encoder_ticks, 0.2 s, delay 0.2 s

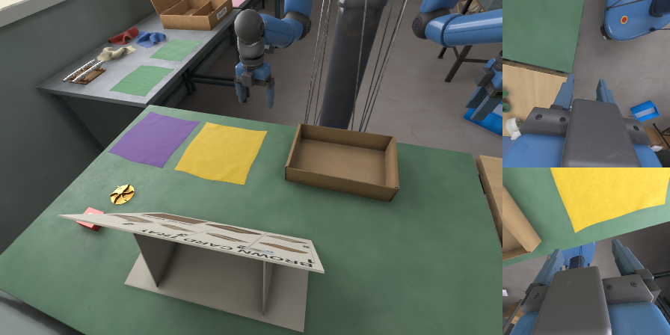R joints 16 -4 119 0 -115 -6, 382 -299 127, -1 0 -100, -17 -98 0, 94. L joints 23 -10 125 -1 -115 -113, 333 326 127, -1 0 -100, -100 0 1, 44. Torso joints 751. Base. Camera 1015 -95 578, -60 -24 -76, -27 96 -9
2228,2003,3398,2050,737,1984,94,2306,1934,3468,2041,738,765,44,751,0,0,2048

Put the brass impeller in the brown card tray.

2230,2004,3395,2051,738,1981,94,2302,1934,3468,2039,737,769,44,751,24,-95,2110
